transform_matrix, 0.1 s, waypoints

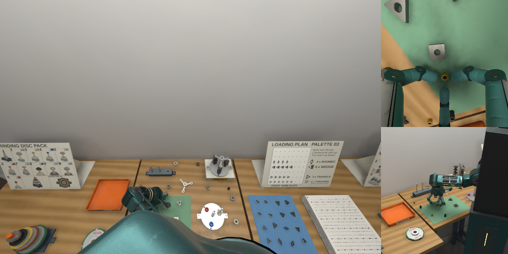R 93 364 866, 0 0 -100, -99 12 0, 29, tips 0 -23 137, 20 12 137, -20 11 136. Base. Head 50 46. Camera 82 61 1729, 45 53 -72, 76 -65 0
matrix: -0.117 -0.993 -0.002 0.093 -0.993 0.117 -0.001 0.364 0.002 0.002 -1.000 0.866; gripper: 0.029; thumb: 0.000 -0.023 0.137; index: 0.020 0.012 0.137; middle: -0.020 0.011 0.136
base: 0.000 0.000 0.000
head: 0.868 0.803

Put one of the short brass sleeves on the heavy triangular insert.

matrix: -0.117 -0.993 -0.002 0.093 -0.993 0.117 -0.001 0.364 0.002 0.002 -1.000 0.862; gripper: 0.023; thumb: 0.000 -0.019 0.137; index: 0.016 0.009 0.137; middle: -0.017 0.010 0.137
head: 0.853 0.807
